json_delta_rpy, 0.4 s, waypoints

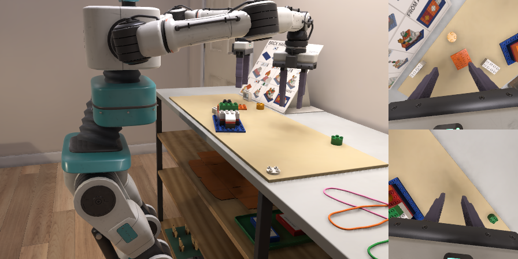R 570 -145 951, 0 0 -100, 65 -76 0, 45. L 539 177 967, 0 -1 -100, -63 -77 1, 84. Base. Camera -67 -1140 1204, 28 91 -29, 96 -29 1

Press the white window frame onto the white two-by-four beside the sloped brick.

{"right": {"position": {"x": 0.0, "y": -0.1, "z": -0.2}}, "left": {"position": {"x": 59.5, "y": 80.7, "z": -13.1}, "rotation": {"roll": 0.2, "pitch": -0.2, "yaw": 29.1}}, "base": {"forward": -0.1, "left": 0.0, "turn_left": 0.0}}
